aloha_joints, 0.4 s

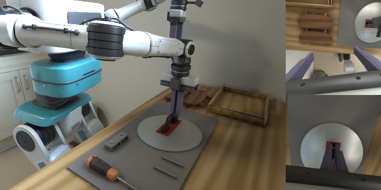R joints 89 2 -98 67 -88 82 -12, 501 32 58, 0 0 -100, 98 -22 0, 8. L joints 125 51 -106 102 114 -98 49, 431 256 275, 0 0 -100, 0 -100 0, 128. Torso joints 323. Base. Camera 600 -634 416, -31 87 -39, 94 35 3
[2.189, 0.888, -1.842, 1.776, 1.988, -1.707, 0.863, 1.00, 1.549, 0.027, -1.714, 1.175, -1.537, 1.433, -0.204, 0.06, 0.323, 0.000, 0.000, 0.000]

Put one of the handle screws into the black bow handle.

[2.189, 0.889, -1.842, 1.776, 1.988, -1.707, 0.863, 1.00, 1.552, 0.028, -1.712, 1.176, -1.535, 1.436, -0.204, 0.16, 0.323, 0.000, 0.000, 0.000]
